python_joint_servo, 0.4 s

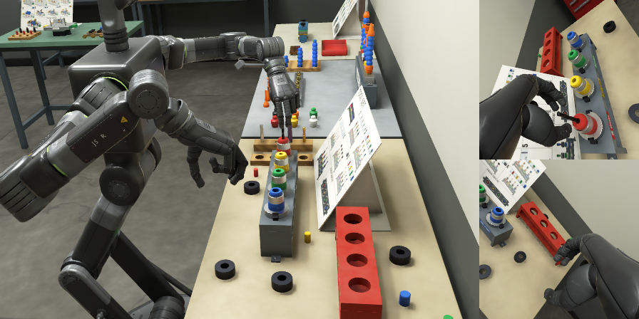R joints 135 99 -102 112 99 -86 -3, 332 -450 342, 0 0 -100, 94 34 0, 48, tips 15 15 124, 24 78 125, 6 79 126, -10 41 66, -21 39 60. L joints 76 51 -71 116 88 -60 -10, 420 98 224, 10 -4 -99, -33 94 -7, 29, tips 15 -25 124, 24 -68 126, 6 -69 125, -10 -41 65, -21 -39 59. Torso joints 379. Base. Camera 531 -1297 832, -16 87 -46, 99 14 -7
right.servo_j([2.360, 1.732, -1.785, 1.962, 1.735, -1.496, -0.061])
right.gripper.move(0.048)
right.move_thumb(0.015, 0.015, 0.124)
right.move_index(0.024, 0.078, 0.125)
right.move_middle(0.006, 0.079, 0.126)
right.move_ring(-0.010, 0.041, 0.066)
right.move_little(-0.021, 0.039, 0.060)
left.servo_j([1.332, 0.893, -1.237, 2.018, 1.536, -1.042, -0.172])
left.gripper.move(0.029)
left.move_thumb(0.015, -0.025, 0.124)
left.move_index(0.024, -0.068, 0.126)
left.move_middle(0.006, -0.069, 0.125)
left.move_ring(-0.010, -0.041, 0.065)
left.move_little(-0.021, -0.039, 0.059)
torso.move(0.379)
base.move(0.000, 0.000, 0.000)

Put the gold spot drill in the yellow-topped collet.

right.move_middle(0.006, 0.078, 0.126)
right.move_little(-0.021, 0.039, 0.059)
left.servo_j([1.403, 0.913, -1.175, 1.988, 1.646, -1.134, -0.207])
left.move_thumb(0.015, -0.024, 0.125)
left.move_index(0.024, -0.069, 0.125)
